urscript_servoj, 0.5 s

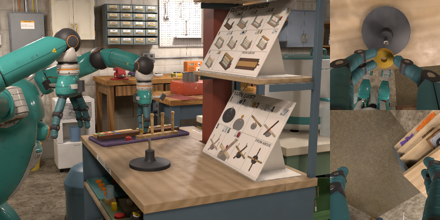R joints 134 129 -74 123 118 -114 -32, 288 -440 238, 0 0 -100, 49 87 -1, 126, tips 0 -75 146, 12 74 147, -12 74 147. L joints 141 30 -97 69 -61 84 -24, 542 -50 150, 0 1 -100, 5 -100 -1, 27, tips 0 23 145, 12 -21 146, -12 -22 146. Torso joints 370. Base. Camera 355 -1595 470, 17 97 -16, 99 -17 0
servoj([2.3332, 2.2511, -1.2931, 2.1508, 2.0656, -1.9810, -0.5526]) # right
rq_move(0) # right
set_thumb([0.000, -0.075, 0.146]) # right
set_index([0.012, 0.074, 0.147]) # right
set_middle([-0.012, 0.074, 0.147]) # right
servoj([2.4594, 0.5313, -1.6979, 1.2013, -1.0594, 1.4626, -0.4172]) # left
rq_move(200) # left
set_thumb([0.000, 0.023, 0.145]) # left
set_index([0.012, -0.021, 0.146]) # left
set_middle([-0.012, -0.022, 0.146]) # left
set_torso([0.370])
set_base([0.000, 0.000, 0.0000])

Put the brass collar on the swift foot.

servoj([2.3337, 2.2521, -1.2928, 2.1514, 2.0662, -1.9813, -0.5524]) # right
servoj([2.4244, 0.5019, -1.7061, 1.1367, -1.0769, 1.4528, -0.4571]) # left
rq_move(230) # left
set_thumb([0.000, 0.015, 0.143]) # left
set_index([0.012, -0.016, 0.145]) # left
set_middle([-0.012, -0.016, 0.145]) # left
set_base([0.000, 0.000, -0.0001])
